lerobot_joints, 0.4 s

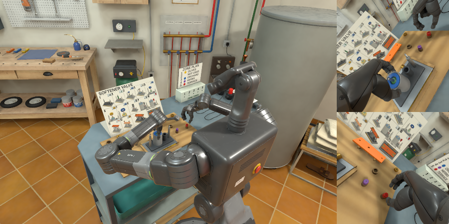R joints 36 47 -38 111 36 -78 40, 490 -249 80, 0 0 -100, 100 4 0, 30, tips 15 24 124, 23 69 125, 7 70 125, -10 40 66, -21 39 60. L joints 68 28 -77 110 42 -76 55, 459 12 106, 0 1 -100, -91 42 0, 48, tips 15 -14 124, 24 -77 125, 6 -77 125, -10 -43 56, -22 -41 51. Torso joints 345. Base. Camera -308 538 908, 65 -51 -57, -60 -80 3
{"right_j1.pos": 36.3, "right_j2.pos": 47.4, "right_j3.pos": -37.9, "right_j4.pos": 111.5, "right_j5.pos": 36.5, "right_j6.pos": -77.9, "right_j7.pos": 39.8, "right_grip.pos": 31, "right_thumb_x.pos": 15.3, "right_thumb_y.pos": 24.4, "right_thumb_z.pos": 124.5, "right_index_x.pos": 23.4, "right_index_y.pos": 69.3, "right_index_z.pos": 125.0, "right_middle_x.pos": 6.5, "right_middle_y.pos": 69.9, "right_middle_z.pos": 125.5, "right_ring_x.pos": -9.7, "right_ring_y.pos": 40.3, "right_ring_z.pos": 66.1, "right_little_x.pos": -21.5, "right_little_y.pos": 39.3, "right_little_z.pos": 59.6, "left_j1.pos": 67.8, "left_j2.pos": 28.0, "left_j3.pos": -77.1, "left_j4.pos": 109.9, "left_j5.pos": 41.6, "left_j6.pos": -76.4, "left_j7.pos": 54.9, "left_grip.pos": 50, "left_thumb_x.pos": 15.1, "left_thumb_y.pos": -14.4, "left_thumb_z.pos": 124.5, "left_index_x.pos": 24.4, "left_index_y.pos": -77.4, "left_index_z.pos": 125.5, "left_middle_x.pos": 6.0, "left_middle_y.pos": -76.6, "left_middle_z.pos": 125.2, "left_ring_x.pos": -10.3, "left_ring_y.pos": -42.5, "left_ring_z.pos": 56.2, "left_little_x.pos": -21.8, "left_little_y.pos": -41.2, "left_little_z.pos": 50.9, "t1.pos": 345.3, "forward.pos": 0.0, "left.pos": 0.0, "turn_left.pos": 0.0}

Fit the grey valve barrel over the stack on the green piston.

{"right_j1.pos": 36.3, "right_j2.pos": 47.4, "right_j3.pos": -37.9, "right_j4.pos": 111.5, "right_j5.pos": 36.5, "right_j6.pos": -78.0, "right_j7.pos": 39.8, "right_grip.pos": 32, "right_thumb_x.pos": 15.5, "right_thumb_y.pos": 24.1, "right_thumb_z.pos": 124.5, "right_index_x.pos": 23.4, "right_index_y.pos": 69.5, "right_index_z.pos": 125.0, "right_middle_x.pos": 6.5, "right_middle_y.pos": 70.3, "right_middle_z.pos": 125.0, "right_ring_x.pos": -9.7, "right_ring_y.pos": 40.3, "right_ring_z.pos": 66.1, "right_little_x.pos": -21.3, "right_little_y.pos": 39.3, "right_little_z.pos": 59.7, "left_j1.pos": 67.8, "left_j2.pos": 28.0, "left_j3.pos": -77.1, "left_j4.pos": 109.9, "left_j5.pos": 41.6, "left_j6.pos": -76.3, "left_j7.pos": 54.9, "left_grip.pos": 59, "left_thumb_x.pos": 15.1, "left_thumb_y.pos": -8.9, "left_thumb_z.pos": 124.5, "left_index_x.pos": 23.7, "left_index_y.pos": -83.0, "left_index_z.pos": 125.5, "left_middle_x.pos": 6.0, "left_middle_y.pos": -82.1, "left_middle_z.pos": 125.3, "left_ring_x.pos": -10.4, "left_ring_y.pos": -41.1, "left_ring_z.pos": 56.1, "left_little_x.pos": -21.4, "left_little_y.pos": -41.2, "left_little_z.pos": 50.8, "t1.pos": 345.2, "forward.pos": 0.1, "left.pos": 0.1, "turn_left.pos": 0.0}
